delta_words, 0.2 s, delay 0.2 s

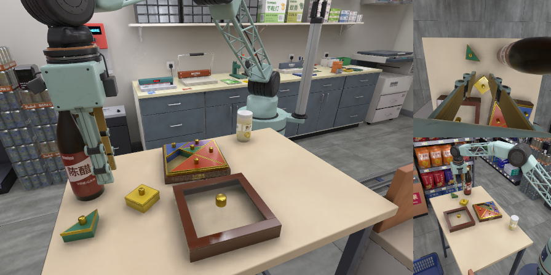R -239 291 438, 2 100 2, -24 -1 97, 42. Base. Camera 425, -1 44 90, 100 1 0

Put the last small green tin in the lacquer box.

R left 41 down 28 near 59 tipnear 1 tipleft 1 B500500500
